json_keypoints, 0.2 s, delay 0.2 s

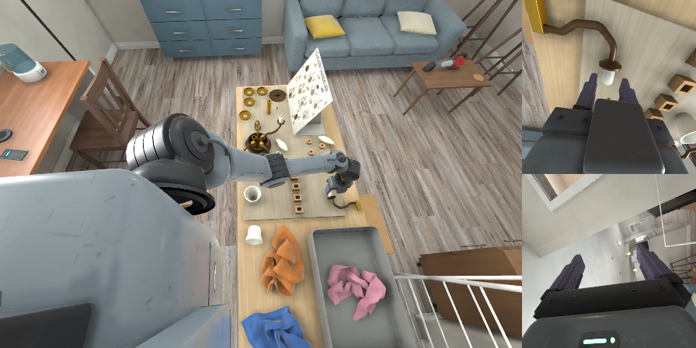R 579 -395 1515, 98 -5 18, 18 24 -95, 94. L 542 383 870, -1 -1 -100, -100 -3 1, 42. Base. Head 85 63. Camera 165 62 1757, 4 44 -89, 100 -9 0
{"right": {"points": [461.3, -388.7, 1493.6, 568.7, -409.0, 1569.1, 589.8, -381.5, 1460.5]}, "left": {"points": [543.2, 384.1, 990.0, 511.3, 382.2, 870.2, 573.5, 384.2, 869.8]}, "base": [0.0, 0.0, 0.000], "head": [1.483, 1.108]}

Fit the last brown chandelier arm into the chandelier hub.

{"right": {"points": [461.3, -388.8, 1493.6, 568.8, -409.0, 1569.0, 589.8, -381.5, 1460.4]}, "left": {"points": [543.2, 385.0, 954.1, 512.0, 383.3, 834.2, 574.3, 385.3, 834.1]}, "head": [1.481, 1.108]}
